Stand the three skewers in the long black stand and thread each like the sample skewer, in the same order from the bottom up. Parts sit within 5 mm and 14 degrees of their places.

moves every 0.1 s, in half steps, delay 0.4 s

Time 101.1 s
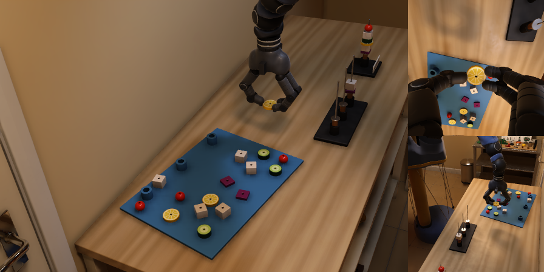C536 R533692544501600499588499453030t500472658i515525660m485523660e578532463

R590468558502500500500
R592468556
R592468556
R590470557
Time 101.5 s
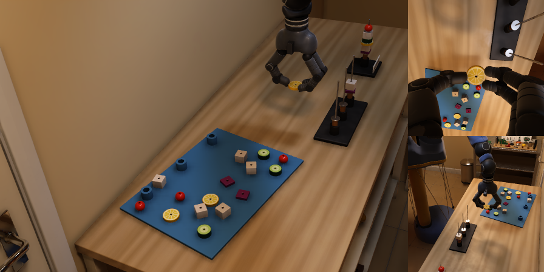C536 R551685557500600499588499453030t500472658i515525660m485523660e586531465

R588474557
R583480554
R577490547
R568498541
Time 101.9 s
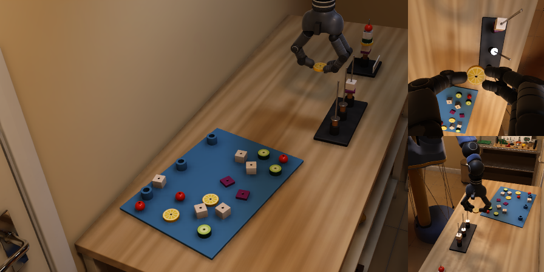C536 R570679570500600500588500453030t500472658i515525660m485523660e593532467

R558502535
R538508523
R518514508
R504508501
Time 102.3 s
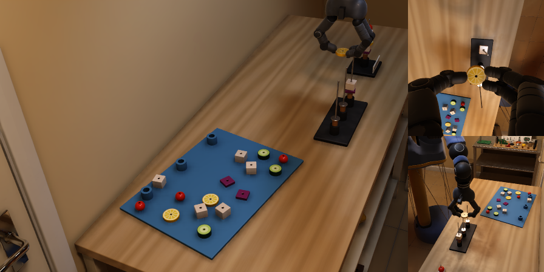C536 R586675580500600499589499453030t500472658i515525660m485523660e600536472

hold
hold
hold
R501500496
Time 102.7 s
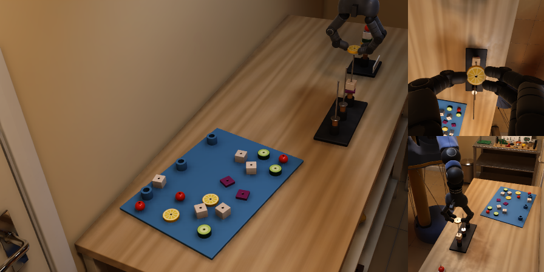C536 R596678587500600499589499454030t500472658i515525660m485523660e603540475

R501502496500500502500
R501504494
R501504494
R499506494
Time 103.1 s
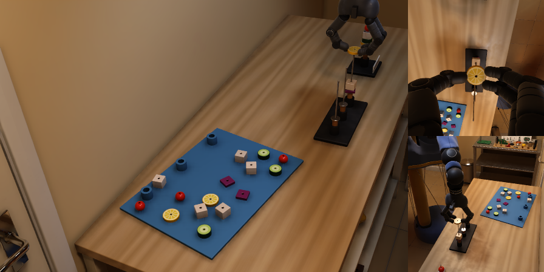C536 R596678587501600500589499453030t500472658i515525660m485523660e603540475

R499506496
R499506496
R501508496
R501512496
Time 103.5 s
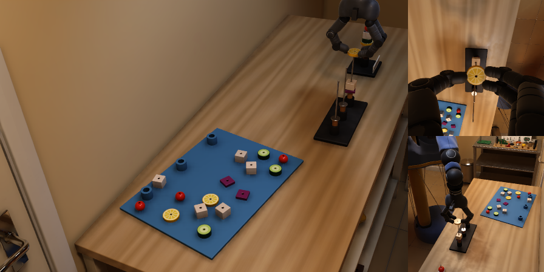C536 R596680586500600500589500453030t500472658i515525660m485523660e604540475

R502520500
R502532500
R502544500
R502558500
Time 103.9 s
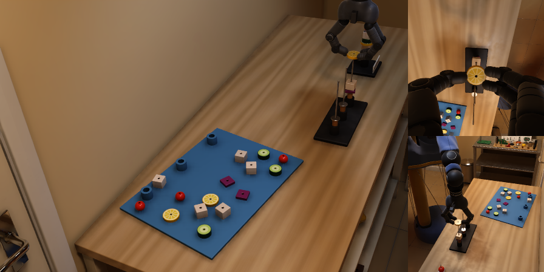C536 R596682586500600500589500453030t500472658i515525660m485523660e604541476

R502566498
R502556498
R502538498
R502516498
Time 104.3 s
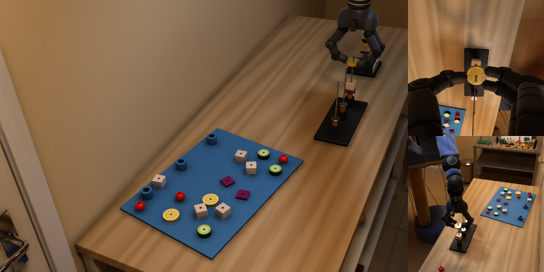C536 R596689586500600500589500453030t500472658i515525660m485523660e604545479

hold
hold
hold
hold
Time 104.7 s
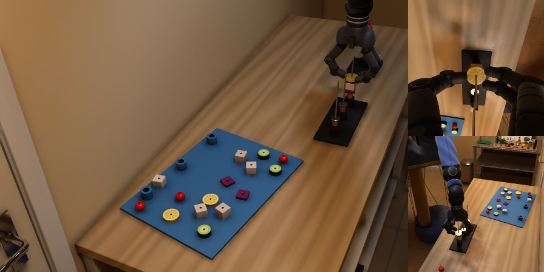C536 R596701586500600500589500453030t500472658i515525660m485523660e603552483

R502500498t500502500i500497499m500499500
R502500498t500499500i500499500m500499500
Rt500498500i500502500m500502500
Rt500497500i500503500m500503500
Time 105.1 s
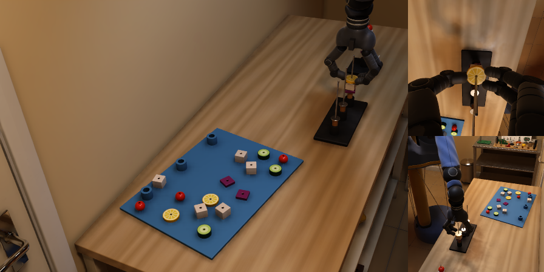C536 R596702586500600500589500453030t500472658i515525660m485523660e603552483

Rt500496500i500505500m500505500
Rt500493501i500508500m500509500
Rt500495500m500508500
hold
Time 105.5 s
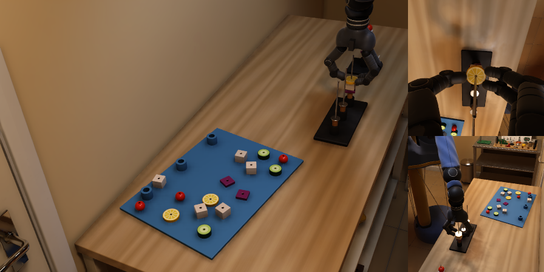C536 R596702586500600500589500453032t500470658i515526660m485524660e603552483

R500494498t500502500i500498500m500499500
R500480498t500501501i500497499
R502460498t500507499i500493498m500493498
R502430498t500499500i500499500m500499500
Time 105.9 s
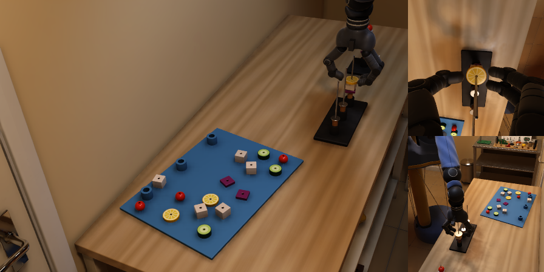C536 R596702586500600500589500453046t500464659i515533660m485533660e603553483

R499406496t500502500
R493396485
R480404474500502500500t500501500
R459436450500506500500
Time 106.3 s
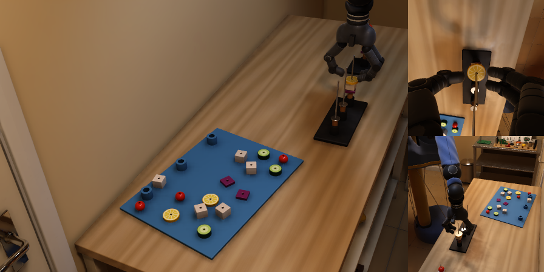C536 R596697586500600500589500453039t500468658i515529659m485529659e603550482

R442470431500510500500
R432492418498510500500
R429496417498510500500
R429496415498510500500
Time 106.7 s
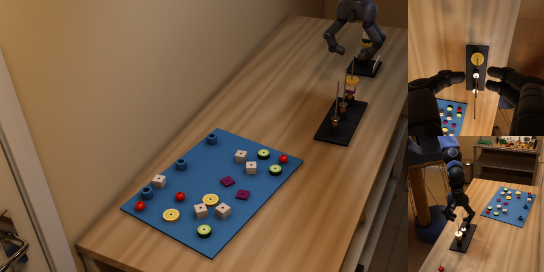C536 R593677583500600501588501452040t500468659i515531660m485531660e603538474

R431496417498510500500
R431500415498508500500
R431504417500510500500
R432514418500510500500
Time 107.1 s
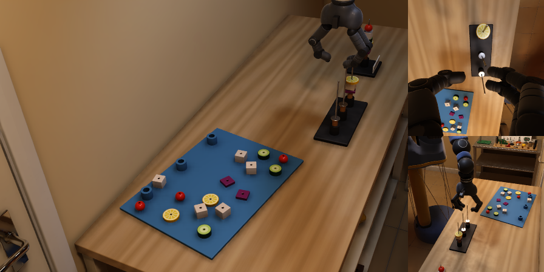C536 R580676568500600501585500447040t500468659i515531660m485531660e599528465

R434526422498510500500
R439542425498510500500
R442550429498510502500
R444556430500510502500e474524520
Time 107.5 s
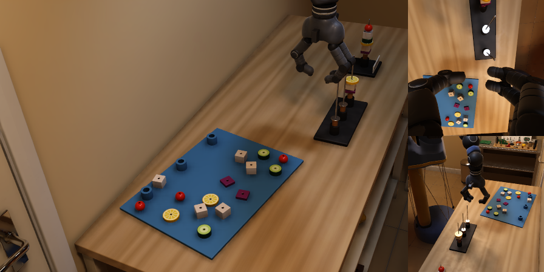C536 R565677551500600501580500441040t500468659i515531660m485531660e596521457

R444558430500508500500
R444560430500508500500
R445558434498510502500
R453554441
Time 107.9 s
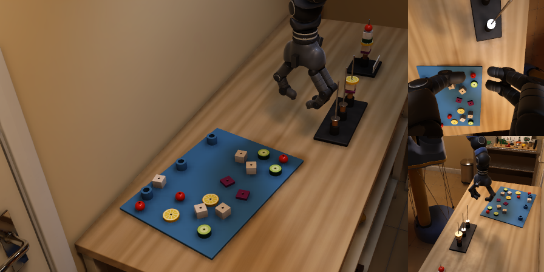C536 R551685535500600500576500435040t500468659i515531660m485531660e593521457

R461548449500504500500
R471540461
R479538470
R488530482
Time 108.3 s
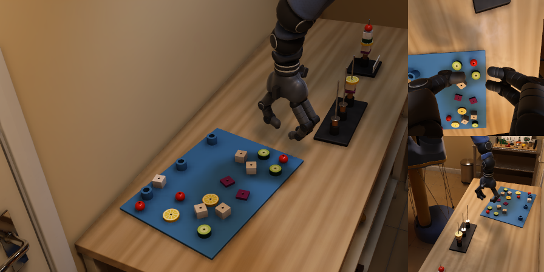C536 R537700519500600500570500429040t500468659i515531660m485531660e587526460

R498524492
R502512498500500502500
hold
hold
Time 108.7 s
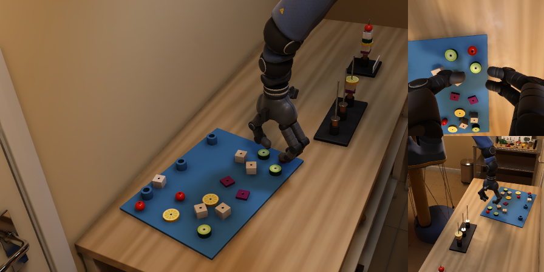C536 R531710512501600500570500428040t500468659i515531660m485531660e582531464

hold
hold
hold
hold
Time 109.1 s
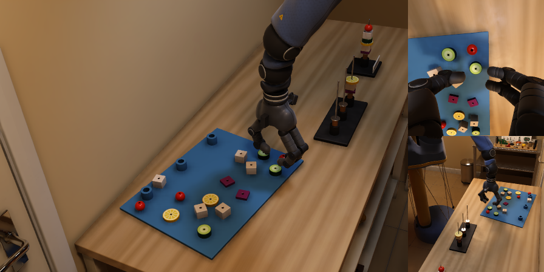C536 R531712511500600500570500428040t500468659i515531660m485531660e581534466

R504496499
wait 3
R502516498
R500536500e481538525
R500548500
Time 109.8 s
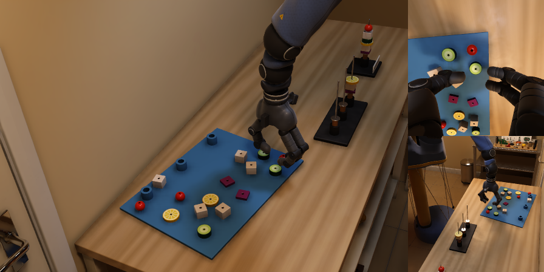C536 R531712511500600500570500428040t500468659i515531660m485531660e581533466

R502548500
R503536497
R503524497
hold
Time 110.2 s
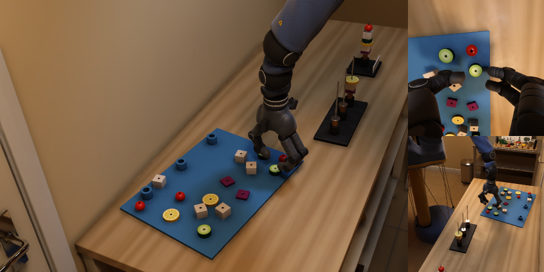C536 R531717512500600500570500428040t500468659i515531660m485531660e580536468

R502500498
hold
hold
Rt500504500i500496500m500496500
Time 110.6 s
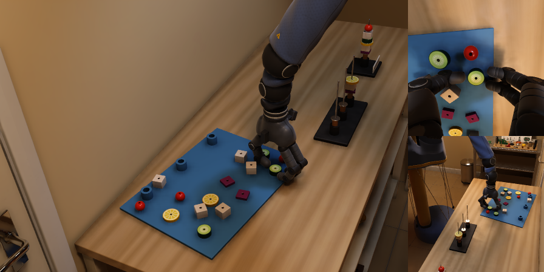C536 R531725512500600500570500428040t500468659i515531660m485531660e578542472

Rt500505500i500495500m500495500
Ri500495500
Rt500503500i500495500m500495500
Rt500502500i500495500m500495500
Rt500502500i500495500m500495500
